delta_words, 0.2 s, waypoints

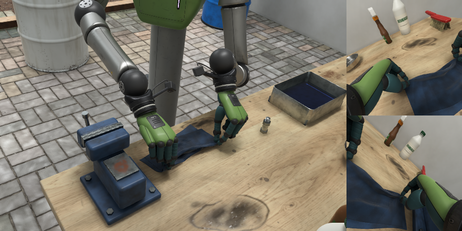R 35 595 556, 14 95 -28, 56 -30 -77, 0, tips 16 40 123, 16 55 124, 6 45 63, -10 43 56, -22 42 51. L 184 592 660, -21 95 -22, -58 6 81, 0, tips 16 -39 125, 17 -53 126, 7 -45 63, -10 -43 56, -22 -42 51. Camera 1518, 5 62 79, 100 -9 0

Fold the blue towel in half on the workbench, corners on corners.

R right 4 down 2 near 5 tipaway 0t501513495i502487495m500500501r500500500l500500500 L right 4 down 2 near 5 tipaway 1 tipleft 2 open 1t499491497i501507498m500501501r499501501l500500501
